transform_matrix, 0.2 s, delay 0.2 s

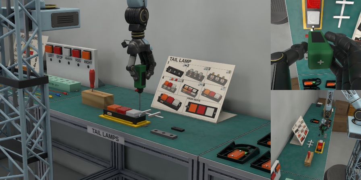R 449 -207 243, 8 0 -100, 100 -3 8, 36, tips 0 -28 175, 30 28 178, 0 31 178, -30 17 175. Camera -1049 -1587 669, 71 67 -24, 69 -73 0
matrix: 0.028 0.996 0.084 0.449 1.000 -0.028 -0.002 -0.207 0.000 0.084 -0.997 0.243; gripper: 0.036; thumb: 0.000 -0.028 0.175; index: 0.030 0.028 0.178; middle: 0.000 0.031 0.178; ring: -0.030 0.017 0.175

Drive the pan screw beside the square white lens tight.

matrix: 0.046 0.994 0.095 0.448 0.999 -0.045 -0.016 -0.203 -0.012 0.096 -0.995 0.233; gripper: 0.021; thumb: 0.000 -0.010 0.168; index: 0.030 0.015 0.174; middle: 0.000 0.015 0.174; ring: -0.030 0.016 0.175
